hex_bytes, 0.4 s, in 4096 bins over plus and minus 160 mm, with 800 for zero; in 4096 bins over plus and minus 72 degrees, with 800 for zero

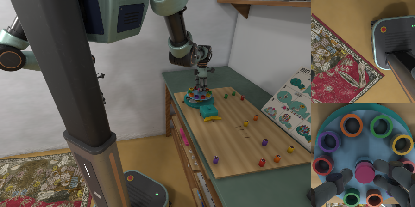R 257 508 948, 0 100 0, 22 0 -97, 27, tips 0 -23 145, 12 22 147, -12 21 146. L -374 498 864, 0 100 0, 75 0 -66, 126, tips 0 75 145, 12 -74 147, -12 -74 147. Base. Camera 608, -2 54 84, 100 4 0

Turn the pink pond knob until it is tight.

7EC80A8047FC7FE2B3C88800800800800800800800800800800800800800800800000800800800800800800800800800800800800
